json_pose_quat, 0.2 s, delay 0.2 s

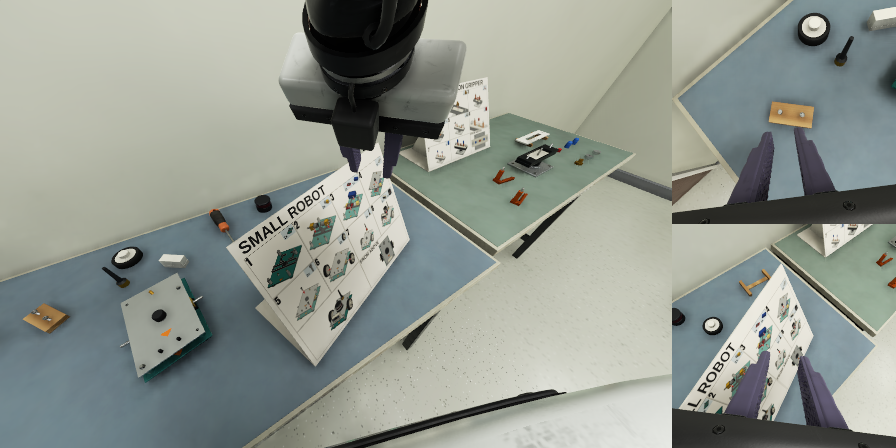R 415 -123 1202, 50 -29 -82, -51 -86 0, 36. L 435 612 962, 40 -8 -92, -25 -97 -3, 27. Base. Camera 149 -16 1370, 68 -14 -72, -20 -98 0
{"right": {"position": [0.415, -0.123, 1.202], "rotation": [0.076, 0.921, -0.250, 0.290], "gripper": 0.036}, "left": {"position": [0.435, 0.612, 0.962], "rotation": [0.014, 0.970, -0.128, 0.206], "gripper": 0.027}, "base": [0.000, 0.000, 0.000]}

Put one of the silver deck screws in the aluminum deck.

{"right": {"position": [0.416, -0.123, 1.202]}, "left": {"position": [0.461, 0.581, 0.938], "rotation": [0.017, 0.996, 0.065, 0.066]}}
